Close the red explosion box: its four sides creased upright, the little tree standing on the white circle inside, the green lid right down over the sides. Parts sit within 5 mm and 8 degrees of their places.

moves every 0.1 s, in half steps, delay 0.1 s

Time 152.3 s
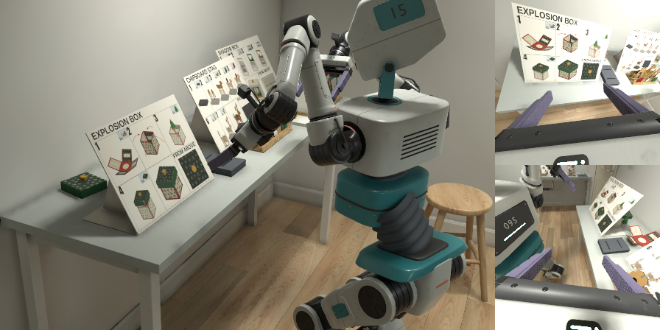C523 R563642730453558433423509563128e654649770 L491645614453563562551462578128e539572639

hold
R500496500 L500496500
R500488500e500488500 L500488500e500488500
R500478500e500476500 L500478500e500474500
R500466500e502466500 L500466500e498464498
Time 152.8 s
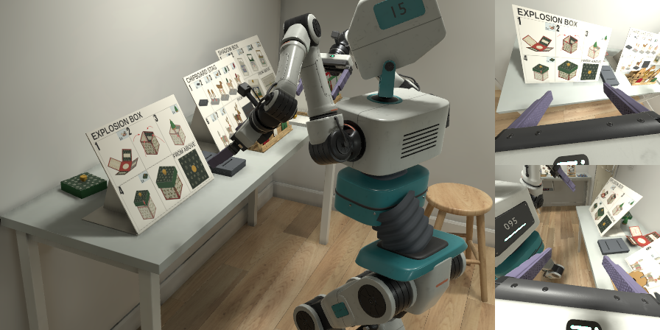C523 R563639730453558433423509563128e653646770 L491642614453563562551462578128e539570639

R500458500e500458500 L500458500e500460500
R500448500e496452501 L500448500e505458503
R500450500e496454501 L500450500e505458503
R500456500e500458500 L500456500e500460500
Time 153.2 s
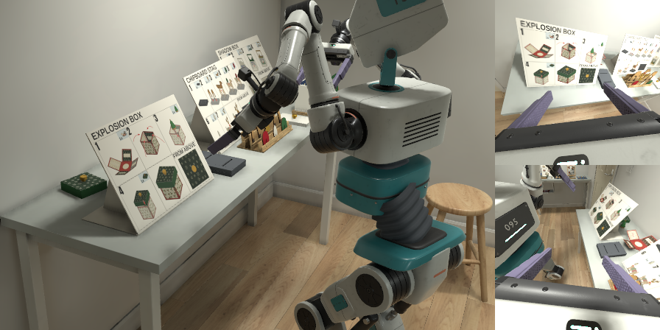C523 R563627730453558433423509563128e653637770 L491630614453563562551462578128e540560639

R500460500e500460500 L500460500e498460500
R500460500e500460500 L500460500e500460500
R500462500e502462500 L500462500e500460498
R500462500e502460500 L500462500e500460498
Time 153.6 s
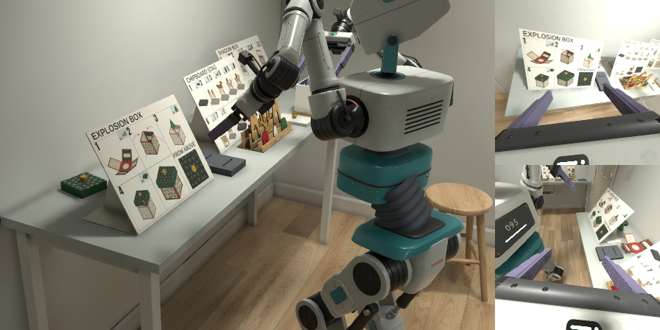C523 R563618730453558433423509563128e653628770 L491621614453563562551462578128e540552639

R500460500e500460500 L500460500e500460500
R500458500e500460500 L500458500e500460500
R500458500e500460500 L500458500e500460500
R500460500e500460500 L500460500e500460498
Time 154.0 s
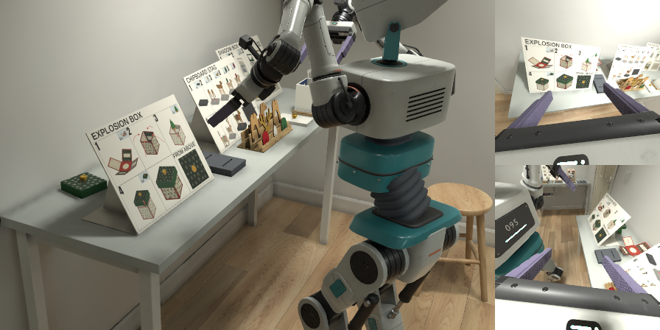C523 R563609730453558433423509563128e653619770 L491612614453563562551462578128e540543640

R500464500e502462500 L500464500e500460498
R500464500e502462500 L500464500e500460498
R500462500e500462500 L500462500e500460498
R500458500e500460500 L500458500e500460500
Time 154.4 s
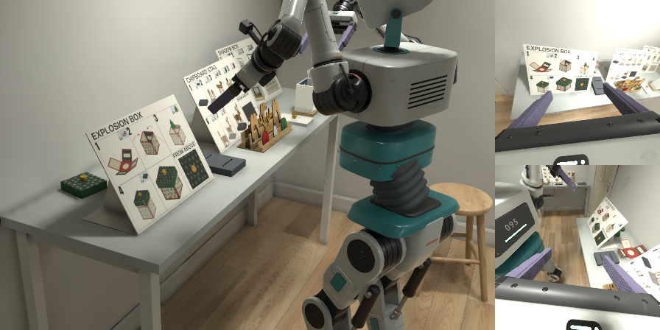C523 R563602730453558433423509563128e653610770 L491605614453563562551462577128e540534639

R500462500e502462500 L500462500e498460498
R500472500e504466499 L500472500e495460495
R500486500e504480499 L500486500e495474495
hold
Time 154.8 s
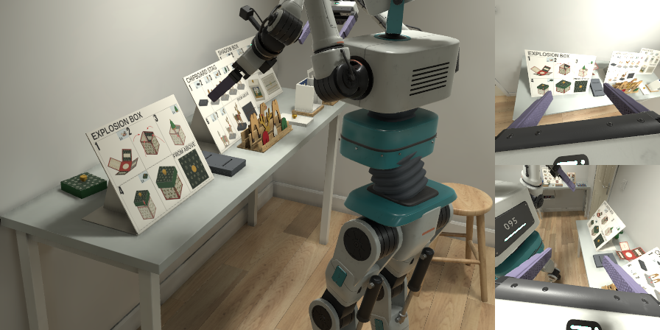C523 R563595730453558433423509563128e654603770 L491599613453563562551462578128e539526639

hold
hold
hold
hold
B500500502
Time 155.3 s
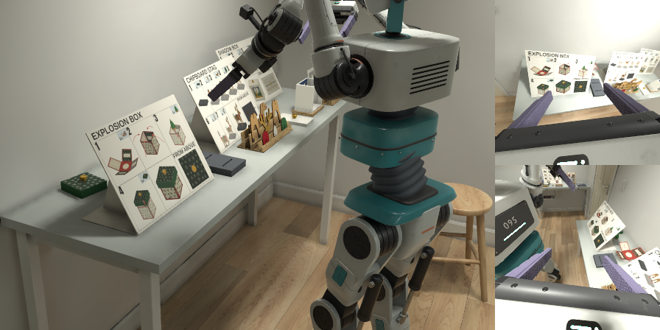C523 R563595730453558433423509563128e654603770 L491599614453563562551462577128e539526639

B500500508
B500500519
B500500531
L500500498 B500500542
